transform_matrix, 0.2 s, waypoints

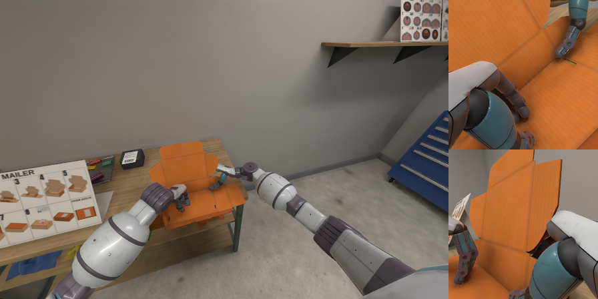R 721 -78 878, -13 80 -59, 73 47 48, 52, tips 21 23 153, 30 95 155, 6 95 154. L 618 60 863, -1 -4 -100, -97 24 0, 24, tips 21 -36 153, 30 -80 155, 6 -81 154. Base. Head -15 37. Camera 145 -23 1534, 77 -21 -60, -26 -97 0
right matrix: -0.666 0.735 -0.129 0.721 0.369 0.474 0.799 -0.078 0.649 0.485 -0.587 0.878; gripper: 0.052; thumb: 0.021 0.023 0.153; index: 0.030 0.095 0.155; middle: 0.006 0.095 0.154
left matrix: -0.242 -0.970 -0.013 0.618 -0.969 0.242 -0.042 0.060 0.044 0.003 -0.999 0.863; gripper: 0.024; thumb: 0.021 -0.036 0.153; index: 0.030 -0.080 0.155; middle: 0.006 -0.081 0.154
base: 0.000 0.000 0.000
head: -0.263 0.645

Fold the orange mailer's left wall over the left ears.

right matrix: -0.671 0.731 -0.124 0.721 0.370 0.475 0.798 -0.077 0.643 0.489 -0.589 0.879; gripper: 0.072; thumb: 0.013 0.005 0.152; index: 0.030 0.097 0.155; middle: 0.006 0.098 0.154
left matrix: -0.239 -0.971 -0.007 0.619 -0.970 0.239 -0.042 0.061 0.042 -0.003 -0.999 0.852; gripper: 0.025
